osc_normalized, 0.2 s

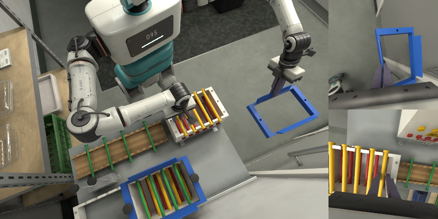R 399 -52 159, 0 0 -100, -20 -98 0, 21. L 567 398 178, 34 -7 -94, 92 -19 34, 5. Base. Camera 589 -220 912, -33 18 -93, 56 82 -4

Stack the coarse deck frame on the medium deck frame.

[-0.006, 0.001, 0.164, 0.000, 0.000, -0.007, 0.66, 0.000, 0.000, 0.000, 0.000, 0.000, 0.000, 1.00, 0.000, 0.000, 0.000]
